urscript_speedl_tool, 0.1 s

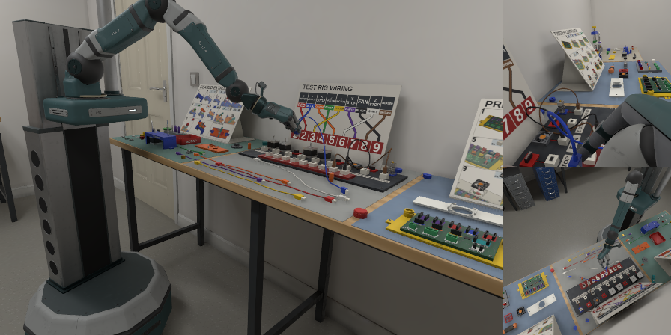R 155 160 1052, 59 68 44, 63 -5 -77, 4, tips 15 33 125, 16 59 127, 7 45 63. Base. Camera 297, 1 27 96, 100 -3 0

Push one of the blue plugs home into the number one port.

speedl(in_tool([0.000, 0.000, 0.000, 0.00, 0.00, 0.00]), a=5)
rq_move(255)
set_thumb([0.000, 0.000, 0.000])
set_index([0.000, 0.000, 0.000])
set_middle([0.000, 0.000, 0.000])
set_base([-0.246, -0.002, 0.16])
